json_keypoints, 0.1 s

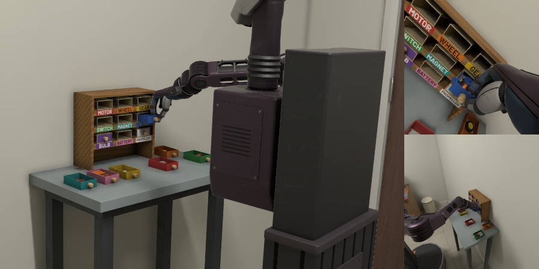R 592 -285 992, 29 2 -96, 96 1 29, 0, tips 12 33 105, 19 45 105, 6 44 106, -9 36 47, -18 35 42. Base. Camera -572 975 1297, 61 -77 -20, -78 -63 5
{"arm": {"points": [557.4, -287.0, 1107.4, 582.4, -285.0, 989.6, 601.5, -284.8, 995.3], "thumb": [12.2, 33.3, 104.6], "index": [19.2, 45.5, 105.3], "middle": [6.3, 43.9, 105.9], "ring": [-8.6, 36.4, 47.0], "little": [-18.1, 35.0, 42.4]}, "base": [0.0, 0.0, 0.000]}

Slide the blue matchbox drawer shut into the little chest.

{"arm": {"points": [553.4, -288.8, 1116.3, 578.3, -285.9, 998.2, 603.3, -284.2, 1006.5], "thumb": [12.3, 28.9, 104.0], "index": [19.2, 50.1, 104.7], "middle": [6.3, 49.5, 105.4], "ring": [-8.9, 35.8, 46.8], "little": [-17.8, 35.0, 42.3]}, "base": [0.0, 0.1, 0.000]}
